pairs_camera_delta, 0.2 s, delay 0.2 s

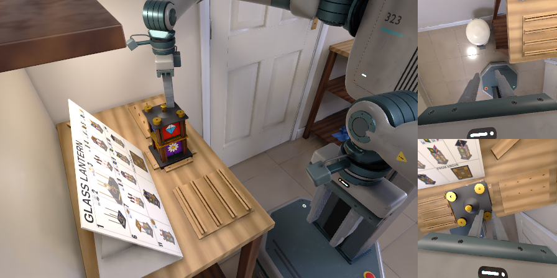R -126 -124 813, 0 75 66, -13 -66 74, 22. L 226 172 485, 1 75 66, -50 -57 65, 46. Base. Camera 630, -1 -75 -66

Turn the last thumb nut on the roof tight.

R: position x=+0 y=+0 z=+0 rotation rx=+0.0 ry=+0.4 rz=+0.3 grip=+15 | L: position x=+0 y=+0 z=+0 | base forward=+0 left=+0 turn_left=+0.0
